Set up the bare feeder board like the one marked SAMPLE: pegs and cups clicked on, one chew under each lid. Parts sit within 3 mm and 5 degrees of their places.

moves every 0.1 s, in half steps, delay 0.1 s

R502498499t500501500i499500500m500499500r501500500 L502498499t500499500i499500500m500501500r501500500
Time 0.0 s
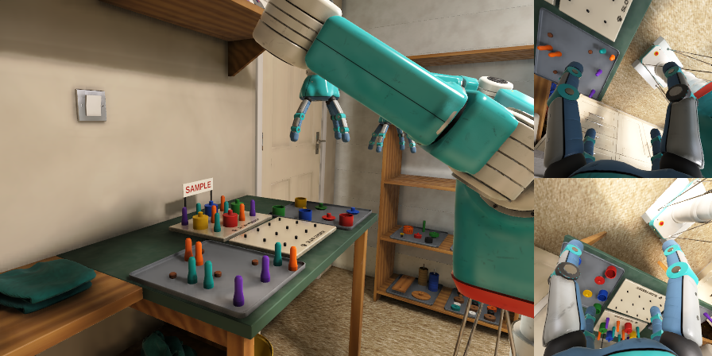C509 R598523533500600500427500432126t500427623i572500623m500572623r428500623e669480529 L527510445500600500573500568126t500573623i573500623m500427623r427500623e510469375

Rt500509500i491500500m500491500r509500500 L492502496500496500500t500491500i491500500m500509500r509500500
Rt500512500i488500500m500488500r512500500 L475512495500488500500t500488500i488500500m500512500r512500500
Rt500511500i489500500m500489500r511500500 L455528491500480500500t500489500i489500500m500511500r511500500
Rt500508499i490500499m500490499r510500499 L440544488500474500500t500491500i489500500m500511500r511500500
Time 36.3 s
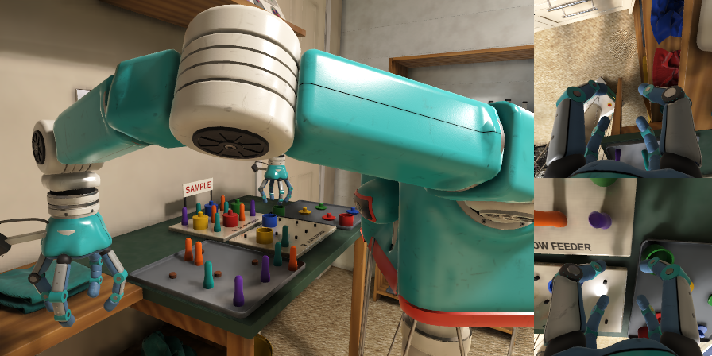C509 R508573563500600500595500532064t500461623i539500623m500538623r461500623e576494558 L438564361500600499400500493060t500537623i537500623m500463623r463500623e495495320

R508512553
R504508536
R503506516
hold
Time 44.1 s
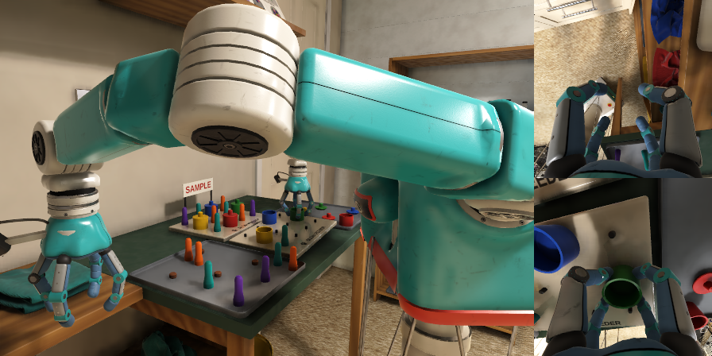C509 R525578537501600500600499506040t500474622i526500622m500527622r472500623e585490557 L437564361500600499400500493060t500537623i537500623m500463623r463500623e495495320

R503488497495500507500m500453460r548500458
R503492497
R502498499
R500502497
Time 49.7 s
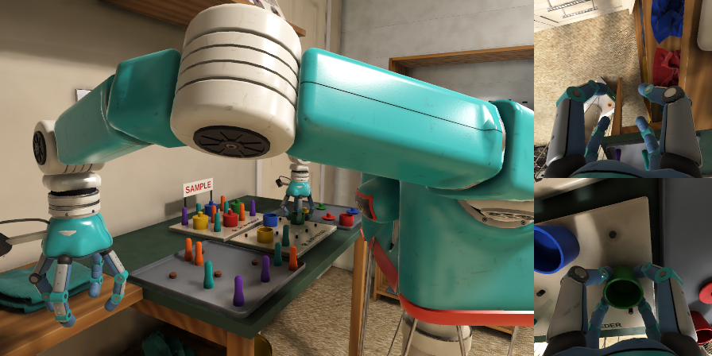C509 R525582539498600498600502506044t500472622i528500623m500529622r472500623e585490557 L438564361500600499400500493060t500537623i537500623m500463623r463500623e495495320

Rt500496500i502500500m500502500r496500500
Rt500493501i507500500m500506500r493500500
Ri508500500m500506500
Ri508500500
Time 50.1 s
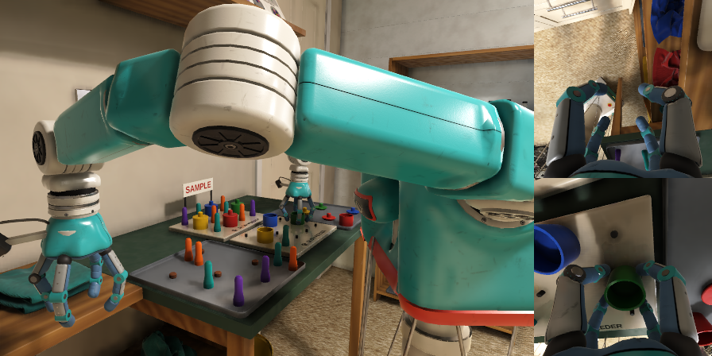C509 R525583538498600498600502506053t500467622i533500623m500534623r467500623e585490557 L438564361500600499400500493060t500537623i537500623m500463623r463500623e495495320

Rt500498500i503500500m500502500
Rt500498500
Ri499500500
hold
Ri499500500
R501496502
hold
R500494500
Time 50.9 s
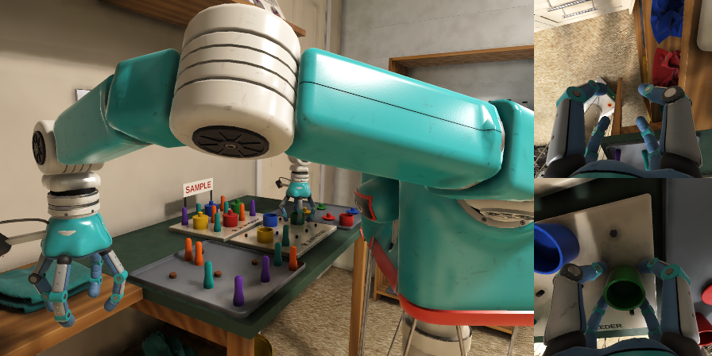C509 R525583538498600498600502506060t500463623i537500623m500537623r464500623e585490557 L438564361500600499400500493060t500537623i537500623m500463623r463500623e495495320

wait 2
R503498500
hold
R503494500
R502476499
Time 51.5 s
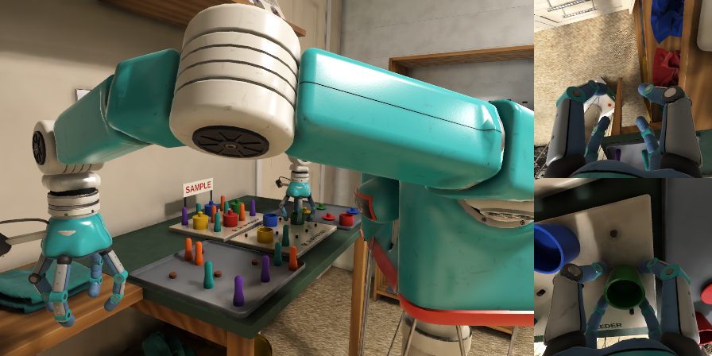C509 R525583538498600498600502506060t500463623i537500623m500537623r464500623e585490557 L438564361500600499400500493060t500537623i537500623m500463623r463500623e495495320

R500454497
R491430489
R479414478500498500500t500503500i496500500m500497500r504500500
R463410463t500511500i488500500m500489500r511500500
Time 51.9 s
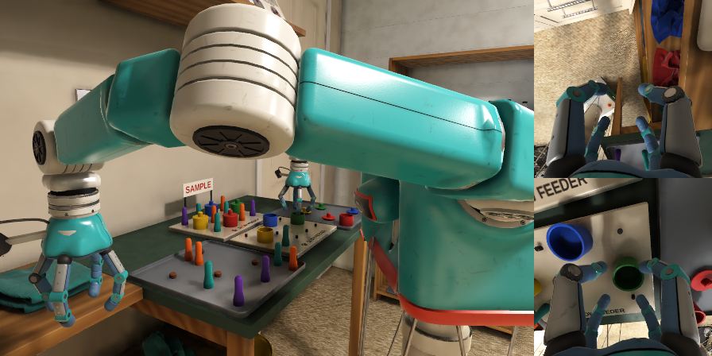C509 R523569536498600498600502506060t500464623i537500623m500537623r464500623e588488556 L438564361500600499400500493060t500537623i537500623m500463623r463500623e495495320

R452418449500498500500m500489500
R439436437502498499500t500511500i489500500m500489500r510500500
R431452428502498499500t500504499i493500498m500493498r507500498
R424470423499498498500t500517493i475500488m500476489r525500488e388522501
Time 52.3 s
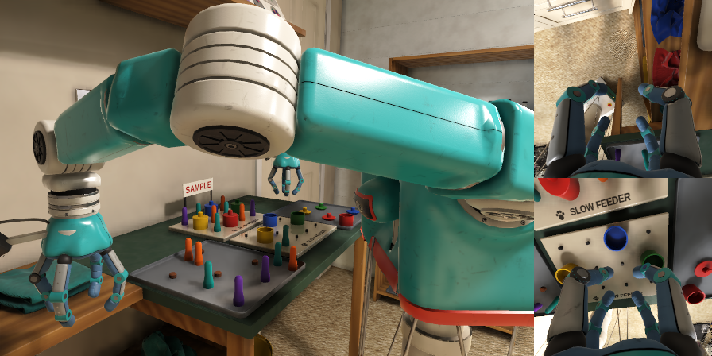C509 R510556523498600499600502508036t500476623i524500623m500525623r476500623e574491558 L438564361500600499400500493060t500537623i537500623m500463623r463500623e495495320

R423484421500498500500t500502500i496500499m500497499r503500499e383518489
R423494421500496500500t500514494i480500490m500481491r519500491
R424504420500496500500t500493503i509500505m500509505r491500505
R423512421t500494503i510500505m500508505r491500505
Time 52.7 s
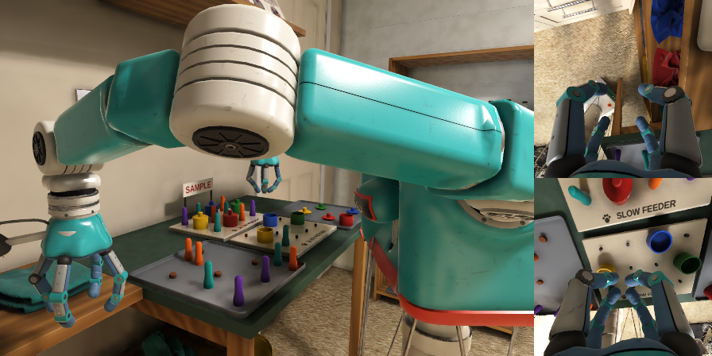C509 R496554509499600498599501510013t500486619i510500617m500512617r489500617e555494555 L438564361500600499400500493060t500537623i537500623m500463623r463500623e495495320

R423516421501498502500
R424520423
R426524422500498500500
R427526423500498500500
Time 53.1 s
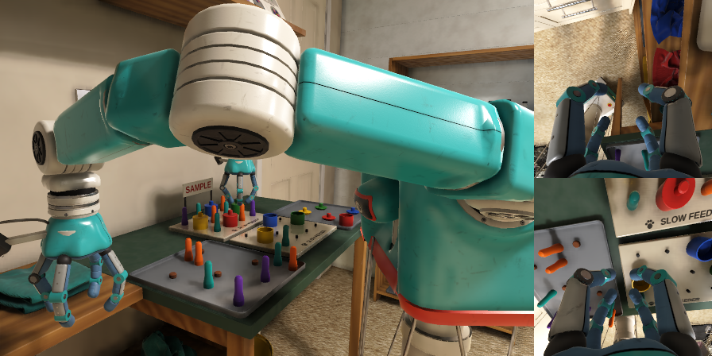C509 R476559490500600499599501512031t500477623i522500623m500522623r478500623e527501542 L438564361500600499400500493060t500537623i537500623m500463623r463500623e495495320

R427528423500496500500
R427530423
R428530427501498502500
R437528435501498502500
